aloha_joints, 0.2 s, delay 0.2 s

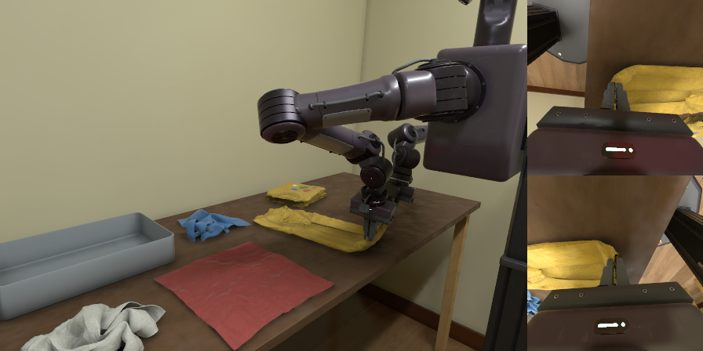R joints 51 51 -82 131 -70 -31 57, 285 -81 865, 5 27 -96, -98 -17 -10, 5. L joints 78 45 -116 138 -55 -38 89, 256 83 867, 14 -23 -96, 98 17 10, 3. Torso joints 770. Base. Camera -195 935 1271, 70 -67 -25, -69 -73 2
[1.367, 0.791, -2.024, 2.409, -0.953, -0.655, 1.551, 0.03, 0.893, 0.885, -1.430, 2.279, -1.215, -0.540, 0.998, 0.04, 0.770, 0.000, 0.000, 0.000]

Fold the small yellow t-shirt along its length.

[1.521, 0.838, -1.924, 2.398, -1.062, -0.396, 1.602, 0.02, 1.169, 0.816, -1.488, 2.220, -1.289, -0.300, 1.126, 0.06, 0.771, 0.000, 0.000, 0.000]
